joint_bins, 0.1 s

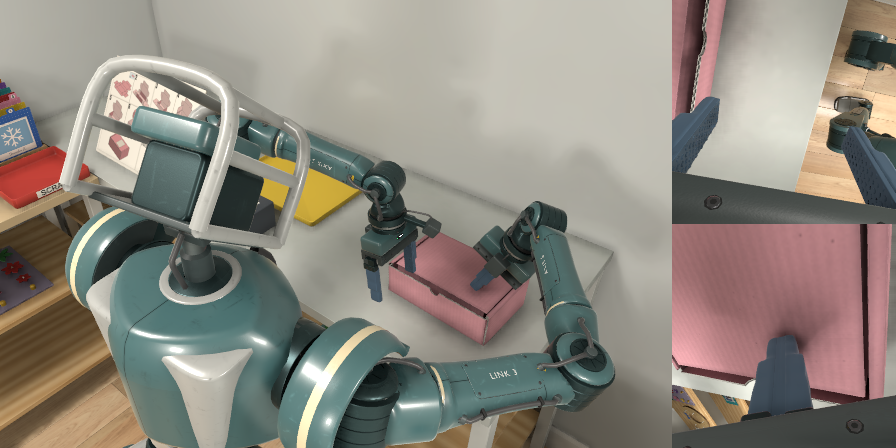R joints 75 39 -70 75 -80 85 38, 547 -169 93, -5 45 -89, -10 -89 -44, 0. L joints 108 10 -104 94 -70 71 -15, 412 -54 139, -1 -15 -99, -100 8 0, 96. Torso joints 328. Base. Camera -295 -470 882, 63 49 -60, 60 -80 -2

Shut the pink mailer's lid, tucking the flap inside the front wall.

127 127 128 127 128 127 127 1 128 128 128 128 128 128 128 223 128 128 128 128
